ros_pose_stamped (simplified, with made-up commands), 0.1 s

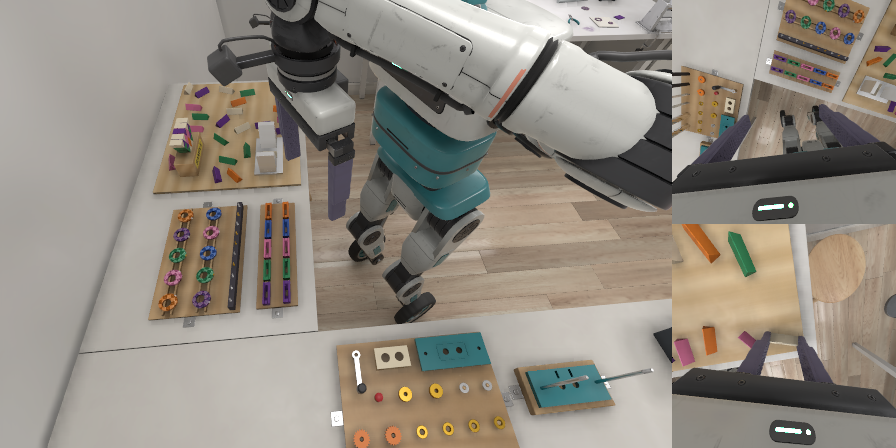R 164 -560 874, 0 0 -100, -70 -72 0, 49. L 423 123 1168, 0 0 -100, 0 -100 0, 128. Base. Camera 569 419 1532, -30 -47 -83, -86 52 2
right_pose: {position: {x: 0.1638, y: -0.5603, z: 0.8735}, orientation: {x: -0.926, y: 0.377, z: -0.001, w: 0.000}}
right_gripper: {position: 0.0494}
left_pose: {position: {x: 0.4227, y: 0.1231, z: 1.1682}, orientation: {x: -1.000, y: 0.000, z: -0.001, w: 0.000}}
left_gripper: {position: 0.1280}
base: {forward: 0.0000, left: 0.0000, turn_left: 0.000}

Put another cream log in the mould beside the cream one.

right_pose: {position: {x: 0.1638, y: -0.5603, z: 0.8776}, orientation: {x: -0.926, y: 0.378, z: -0.002, w: 0.000}}
right_gripper: {position: 0.0456}
base: {forward: -0.0002, left: 0.0000, turn_left: 0.000}
